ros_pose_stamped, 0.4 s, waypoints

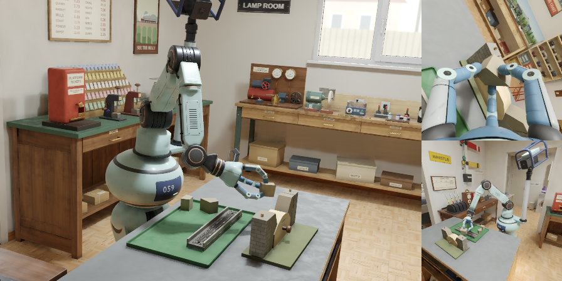R 567 -43 147, 66 66 -36, 76 -58 30, 38, tips 0 -29 146, 19 11 144, -26 16 146. Base. Camera 1341 -1247 615, -63 75 -22, 76 65 6
pose: {position: {x: 0.5670, y: -0.0429, z: 0.1470}, orientation: {x: -0.700, y: -0.437, z: -0.549, w: 0.131}}
gripper: {position: 0.0383}
thumb: {thumb_x: 0.0000, thumb_y: -0.0289, thumb_z: 0.1458}
index: {index_x: 0.0189, index_y: 0.0109, index_z: 0.1439}
middle: {middle_x: -0.0265, middle_y: 0.0157, middle_z: 0.1461}
base: {forward: 0.0000, left: 0.0000, turn_left: 0.000}

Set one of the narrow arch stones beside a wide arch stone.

pose: {position: {x: 0.6178, y: -0.1327, z: 0.1540}, orientation: {x: -0.776, y: -0.236, z: -0.581, w: 0.073}}
gripper: {position: 0.0234}
thumb: {thumb_x: 0.0000, thumb_y: -0.0163, thumb_z: 0.1410}
index: {index_x: 0.0108, index_y: 0.0089, index_z: 0.1408}
middle: {middle_x: -0.0107, middle_y: 0.0014, middle_z: 0.1381}
base: {forward: -0.0001, left: -0.0002, turn_left: 0.000}
